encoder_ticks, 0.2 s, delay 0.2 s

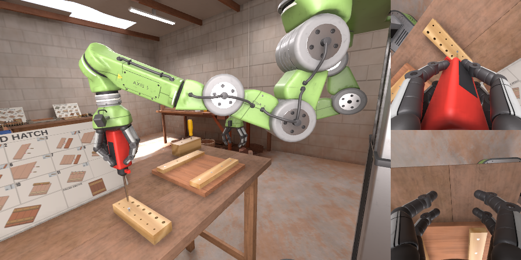R joints -10 -26 84 54 120 149 -50, 461 -129 73, 0 0 -100, -100 2 0, 63, tips 19 -39 146, 18 40 146, -18 39 146, -18 -39 146. L joints 39 15 86 13 113 158 -61, 461 501 192, -2 -5 -100, 69 72 -5, 17, tips 22 15 144, 18 -18 145, -18 -16 145, -18 18 145. Torso joints 682. Base. Camera -10 708 364, 65 -73 -21, -75 -66 -6
1935,1757,3008,2664,3409,3738,1482,63,19,-39,146,18,40,146,-18,39,146,-18,-39,146,2495,2221,3024,2197,3328,3848,1352,17,22,15,144,18,-18,145,-18,-16,145,-18,18,145,682,0,0,2048

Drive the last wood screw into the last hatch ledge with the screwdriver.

1935,1757,3007,2665,3409,3738,1482,64,19,-40,146,18,40,146,-18,40,146,-18,-40,146,2499,2193,2996,2245,3349,3825,1369,2,19,-13,128,17,26,117,-19,27,116,-19,-24,118,682,0,0,2048
